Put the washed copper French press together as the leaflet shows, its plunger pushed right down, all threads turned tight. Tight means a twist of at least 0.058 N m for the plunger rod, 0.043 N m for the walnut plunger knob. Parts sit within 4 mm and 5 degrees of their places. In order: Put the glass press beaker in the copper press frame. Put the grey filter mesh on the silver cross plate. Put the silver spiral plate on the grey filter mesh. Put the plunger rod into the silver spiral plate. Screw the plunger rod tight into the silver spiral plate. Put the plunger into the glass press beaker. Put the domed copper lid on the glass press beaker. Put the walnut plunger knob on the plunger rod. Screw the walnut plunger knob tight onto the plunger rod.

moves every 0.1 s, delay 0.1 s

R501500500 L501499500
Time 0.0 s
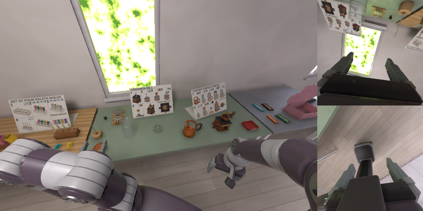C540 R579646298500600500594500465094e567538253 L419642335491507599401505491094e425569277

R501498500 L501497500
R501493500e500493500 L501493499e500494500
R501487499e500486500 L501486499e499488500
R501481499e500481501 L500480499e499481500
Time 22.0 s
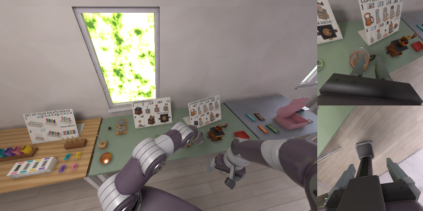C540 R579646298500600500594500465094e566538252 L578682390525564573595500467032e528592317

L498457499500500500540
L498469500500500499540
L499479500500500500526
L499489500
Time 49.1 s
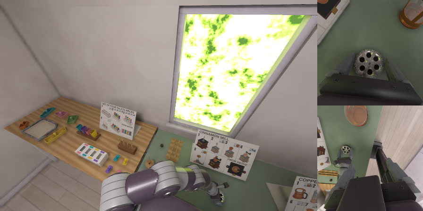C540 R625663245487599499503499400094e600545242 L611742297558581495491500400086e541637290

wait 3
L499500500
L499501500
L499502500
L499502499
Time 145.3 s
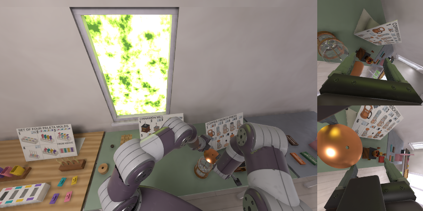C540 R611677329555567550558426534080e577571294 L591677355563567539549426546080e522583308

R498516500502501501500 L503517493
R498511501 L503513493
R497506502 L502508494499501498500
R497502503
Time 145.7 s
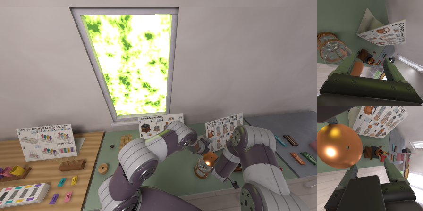C540 R612684328556567549558426534080e577577297 L591684354564566539549426546080e524587308

L501501495
L502499496
hold
L502498496498499499500
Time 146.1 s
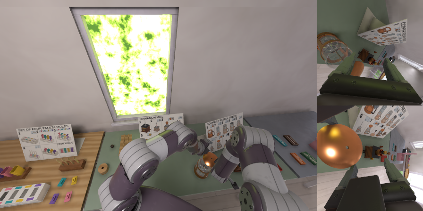C540 R612685328556567549558426534080e578577297 L591685354564566539549426545080e524588309

R496499504 L501500497
R496500506502500502500 L500501499497500499500
R495502508501500504500 L499504501497500501500
R494504510500500505500 L498507503496499502500
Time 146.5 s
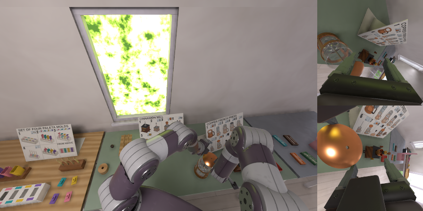C540 R611685329555567549559427534080e577577298 L591686354563568538550427547080e524588310

R494508510500500505500 L498510503496499502500
R494510509500500504500 L498511502497500501500
R495511506 L499513499497500500500
R496510504 L500511498
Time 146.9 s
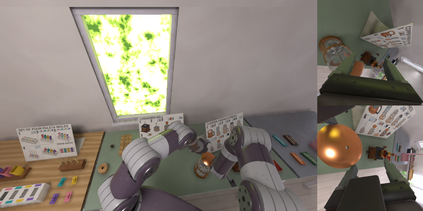C540 R610690331552571547562431537080e577580299 L590691357560571536553431549080e525592312

R497507503 L501508497
R497504503 L501505496
R497501503
hold
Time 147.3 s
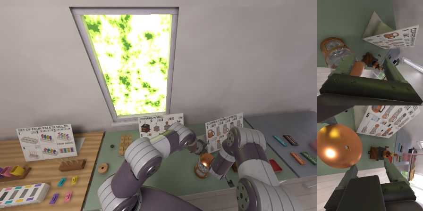C540 R610693331552571547562431537080e578583301 L589694357560572535553431549080e525594312

hold
hold
L502499496
L502500496
R497499504 L502501496
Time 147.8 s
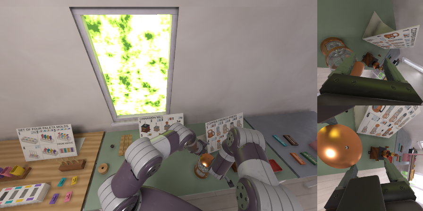C540 R610694331552571547562431537080e578583301 L590694357560572536553431549080e525594312

R497501504 L501502497
R497504504 L501504496
R497505504 L501506496
R498505504 L502506496
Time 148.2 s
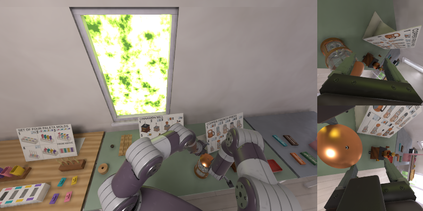C540 R610696331552572546562431537080e578585302 L590697357560572536553431549080e526596313

R498503504 L502504496
R497501503 L502502496
hold
L501499496
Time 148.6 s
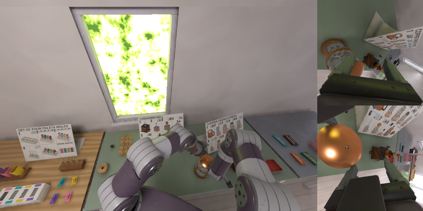C540 R610698331552572546562431537080e578587302 L590698357560572536553431549080e526598313

hold
hold
R498498506501500504500 L502498498497499501500
R498497508499500506500 L502498500496499503500
L502498498496500502500
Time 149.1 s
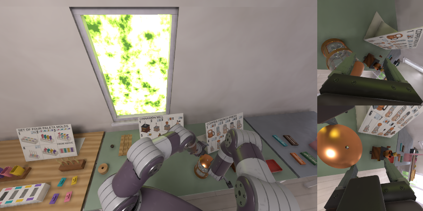C540 R610698331551573546563432537080e579587302 L590698357559573535554432550080e526597313

R498497503
L501499493
R498497501 L502498493
R499497502 L503498494
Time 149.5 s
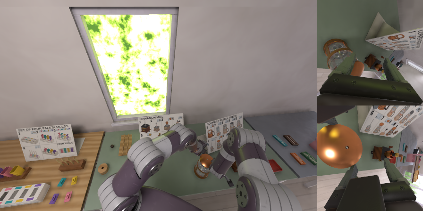C540 R610698332549575544565435539080e579585301 L590698357557575533556435551080e527597314

R500498503 L504499496
R499498505 L504499497
R498498506 L503499498
L501498498
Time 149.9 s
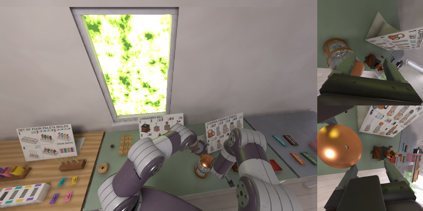C540 R611697332549575544565435539080e580585301 L591698357557575533557435551080e527597314

R496497506 L500498498
R496497505 L500498497
R496497504 L500499496
R497498503 L501499495
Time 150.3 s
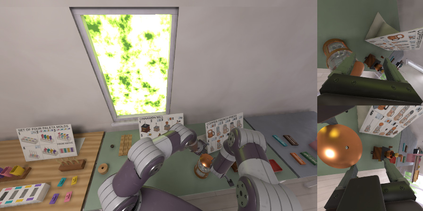C540 R611697332549575544565435539080e580585301 L590698358557575533556435551080e527597314

L502499495
R498498503 L502499495
R498499503 L502501495
R497501503 L502502496
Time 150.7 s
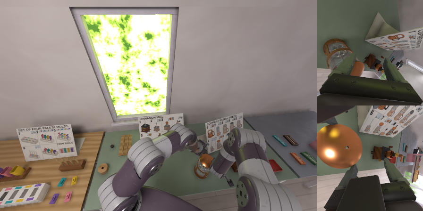C540 R611698332549575544565435539080e580585301 L590698357557575533557435551080e527597314

R497503504 L501504496
R497505504 L501507496
R498506505 L502509496
R498506505 L503507497
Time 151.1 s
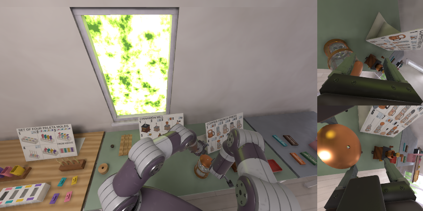C540 R611700332549575544565435539080e580588303 L590701357557575533556435551080e528599314

R498505504 L502505496
R497502503 L501503495
R497501503 L500502494
L501501495
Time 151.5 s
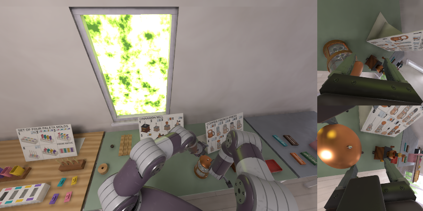C540 R610702332549575544565435539080e580590303 L590703357557575533556435551080e527601314

hold
hold
hold
R497496504 L501498496
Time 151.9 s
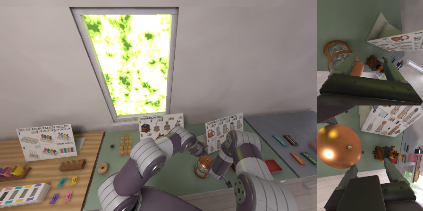C540 R611703332549575544565435539080e580590303 L590704357557575533556435551080e528602314

R497494504 L501496496
R498492504 L501493496
R498490504 L501492496
R497490503 L501491496
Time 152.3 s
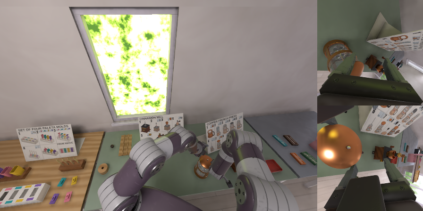C540 R611701332549575544565435539080e580588302 L590702357557575533556435551080e527600314

R497490503 L501491496
R498491504 L501492496
R498494504 L501495496
hold
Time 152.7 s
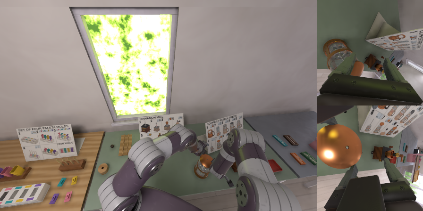C540 R611698332549575544565435539080e580586302 L590699357557575533556435551080e527598314

R497497503 L502498496
hold
hold
R498495504 L500496496
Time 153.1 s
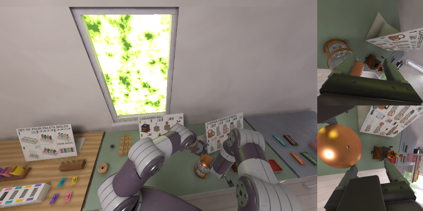C540 R610698332549575544565435539080e580586301 L590699357557575533556435551080e527598314

R497494504 L500494496
R497495503 L500495495
R497496502 L500498494
R498497502 L501499494
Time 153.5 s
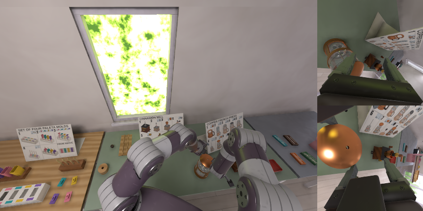C540 R610697332549575544565435539080e580585301 L590698357557575533556435551080e527596313

R499498502 L502499494
R499498502 L503499495
R499498503 L504499496
R499497504
